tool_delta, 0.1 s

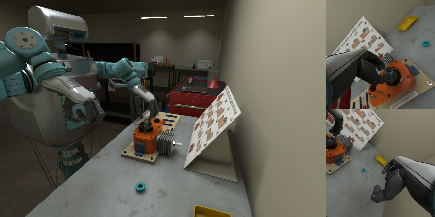R -208 197 354, 0 100 0, 95 0 -30, 28, tips 16 17 107, 16 76 108, 6 44 75. L -67 267 574, 0 100 1, -95 0 30, 24, tips 15 -27 124, 24 -66 125, 6 -66 125. Base. Camera 430, 1 37 93, 100 -3 0

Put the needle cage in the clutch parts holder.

R500500500500500500499t500500500i500500500m500499500 L500501516500500500503t500501500i500498500m501498500 B500500500
